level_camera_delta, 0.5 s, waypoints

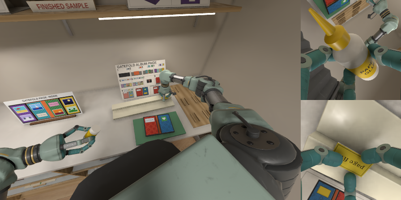R 123 643 586, 8 100 4, -96 9 -27, 30, tips 0 -21 132, 23 11 133, -20 10 133. L -253 429 164, 80 34 48, -48 -12 87, 35, tips 0 34 146, 18 -11 144, -17 -13 144. Base. Head -29 49. Camera 686, 0 75 66, 100 0 0

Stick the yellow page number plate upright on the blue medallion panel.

R501483500500500500495t500501501i495499500m504499499 L499500500500500500486t500471487i496516494m506520492 B500500500
